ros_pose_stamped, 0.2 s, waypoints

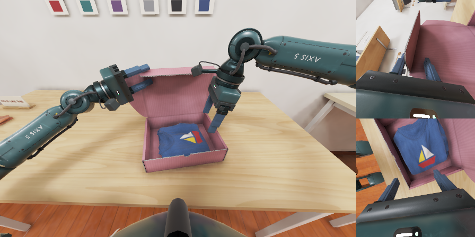R 421 -102 950, 1 21 -98, 100 -3 1, 90. L 512 102 1060, 53 -83 19, 33 0 -94, 46. Base. Head 0 38. Camera 115 0 1189, 79 0 -62, 0 -100 0
right_pose: {position: {x: 0.4210, y: -0.1017, z: 0.9499}, orientation: {x: -0.712, y: -0.694, z: -0.076, w: 0.071}}
right_gripper: {position: 0.0899}
left_pose: {position: {x: 0.5125, y: 0.1018, z: 1.0599}, orientation: {x: -0.091, y: 0.632, z: -0.702, w: 0.317}}
left_gripper: {position: 0.0456}
base: {forward: 0.0000, left: 0.0000, turn_left: 0.000}
head: {pan: -0.001, tilt: 0.663}

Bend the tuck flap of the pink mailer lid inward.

right_pose: {position: {x: 0.4212, y: -0.1016, z: 0.9498}, orientation: {x: -0.712, y: -0.694, z: -0.076, w: 0.071}}
left_pose: {position: {x: 0.5104, y: 0.1083, z: 1.0632}, orientation: {x: -0.106, y: 0.639, z: -0.700, w: 0.303}}
left_gripper: {position: 0.0516}
base: {forward: 0.0000, left: -0.0001, turn_left: 0.000}
head: {pan: -0.001, tilt: 0.666}
